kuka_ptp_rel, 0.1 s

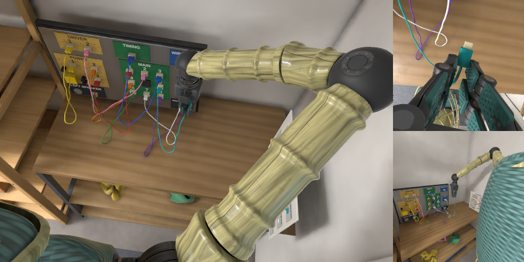R joints 145 48 17 118 -72 -54 73, 639 -378 1086, 5 -3 -100, -50 -87 0, 15. Torso joints 761. Camera 33 -214 1954, 49 -17 -85, -21 -98 8

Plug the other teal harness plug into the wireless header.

PTP_REL {A1 -0.43, A2 -0.88, A3 2.06, A4 -2.27, A5 2.33, A6 -1.84, A7 -3.90}
GRIP(0.2)
SET_torso({t1 -1.6})
